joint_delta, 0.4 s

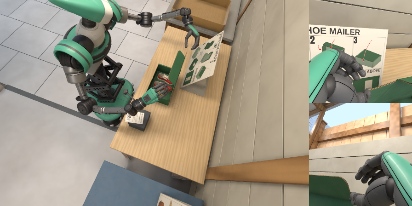R joints 27 30 0 105 125 -37 -54, 579 -166 1081, 49 85 -19, 35 1 94, 26, tips 16 27 125, 21 67 126, 4 68 125, -12 68 122, -28 70 109. L joints 64 39 -18 82 79 -74 34, 648 208 1053, -1 -76 -64, -100 1 1, 26, tips 15 -27 124, 21 -67 125, 4 -68 125, -13 -68 122, -28 -70 109. Torso joints 197. Base. Camera 635 -632 1840, -7 42 -91, 94 34 8

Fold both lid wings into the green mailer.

R546685399520432612783501t500501500i500501500m500500500r500500500l500500500 L500500500500500500500501t501501500i500500500m500500500r500500500l500500500 B500500500
